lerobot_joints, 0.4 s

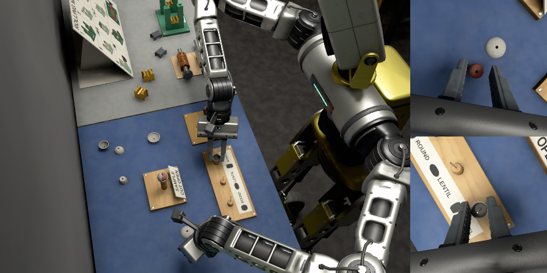R joints 105 40 -120 127 -102 43 21, 359 -53 50, 15 40 -90, 94 -35 0, 23. L joints 97 52 -109 99 -81 52 -16, 499 178 56, 21 -36 -91, -87 -50 0, 31. Torso joints 406. Base. Camera 587 595 1119, -17 -55 -82, -96 29 0
{"right_j1.pos": 104.7, "right_j2.pos": 39.8, "right_j3.pos": -119.6, "right_j4.pos": 127.1, "right_j5.pos": -102.5, "right_j6.pos": 43.1, "right_j7.pos": 20.7, "right_grip.pos": 21, "left_j1.pos": 96.7, "left_j2.pos": 51.6, "left_j3.pos": -109.0, "left_j4.pos": 99.4, "left_j5.pos": -81.3, "left_j6.pos": 51.8, "left_j7.pos": -16.2, "left_grip.pos": 29, "t1.pos": 405.6, "forward.pos": 0.0, "left.pos": 0.0, "turn_left.pos": 0.0}

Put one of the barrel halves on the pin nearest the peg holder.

{"right_j1.pos": 104.7, "right_j2.pos": 39.6, "right_j3.pos": -119.6, "right_j4.pos": 127.0, "right_j5.pos": -102.3, "right_j6.pos": 43.3, "right_j7.pos": 20.7, "right_grip.pos": 33, "left_j1.pos": 96.7, "left_j2.pos": 51.6, "left_j3.pos": -109.0, "left_j4.pos": 99.4, "left_j5.pos": -81.4, "left_j6.pos": 51.8, "left_j7.pos": -16.2, "left_grip.pos": 29, "t1.pos": 405.6, "forward.pos": -0.1, "left.pos": 0.0, "turn_left.pos": 0.0}
